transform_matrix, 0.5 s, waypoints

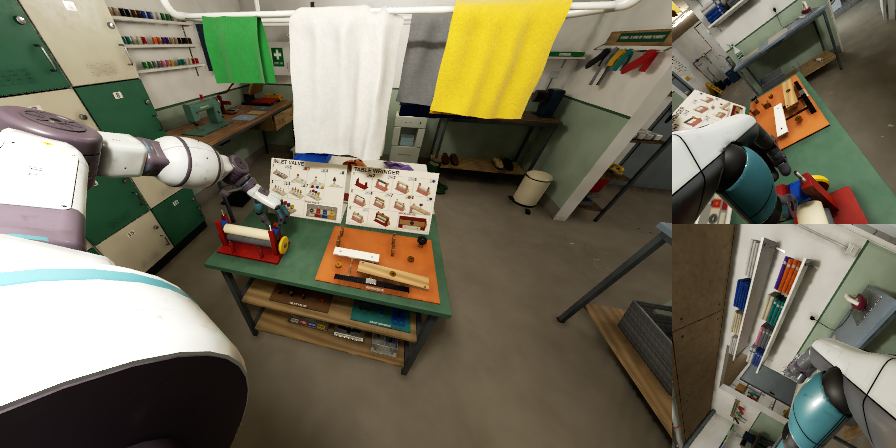R 397 -561 412, 91 39 15, 39 -92 3, 119, tips 21 -14 152, 30 130 154, 6 130 155. L 551 697 171, 1 0 -100, -53 85 0, 28, tips 21 -35 152, 30 -81 154, 6 -85 154. Base. Head 37 39. Camera 135 53 750, 62 47 -63, 61 -79 0
right matrix: -0.150 0.388 0.909 0.397 -0.026 -0.921 0.389 -0.561 0.988 0.035 0.149 0.412; gripper: 0.119; thumb: 0.021 -0.014 0.152; index: 0.030 0.130 0.154; middle: 0.006 0.130 0.155
left matrix: -0.851 -0.525 0.010 0.551 -0.525 0.851 0.002 0.697 -0.009 -0.003 -1.000 0.171; gripper: 0.028; thumb: 0.021 -0.035 0.152; index: 0.030 -0.081 0.154; middle: 0.006 -0.085 0.154
base: 0.000 0.000 0.000
head: 0.653 0.679

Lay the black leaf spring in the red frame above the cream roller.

right matrix: -0.150 0.388 0.910 0.396 -0.026 -0.921 0.388 -0.562 0.988 0.034 0.149 0.411
left matrix: -0.695 -0.686 0.215 0.552 -0.685 0.723 0.094 0.672 -0.220 -0.082 -0.972 0.253; gripper: 0.030; thumb: 0.022 -0.033 0.153; index: 0.030 -0.083 0.155; middle: 0.006 -0.083 0.155
head: 0.651 0.679
